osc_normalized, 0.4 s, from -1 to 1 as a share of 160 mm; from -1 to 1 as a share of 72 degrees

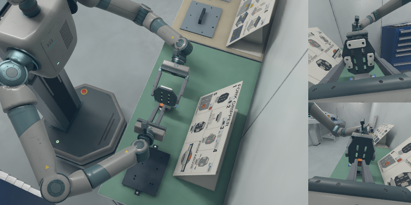R 583 -34 129, 0 94 -34, 100 0 0, 15. L 584 22 126, 0 -96 -26, -100 0 0, 109. Base. Camera 770 -591 1415, -16 40 -90, 94 35 -1

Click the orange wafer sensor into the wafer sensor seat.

[0.005, 0.132, 0.001, -0.006, -0.007, -0.007, 1.00, 0.000, 0.000, 0.000, 0.000, 0.000, 0.000, -0.55, 0.000, 0.000, 0.000]
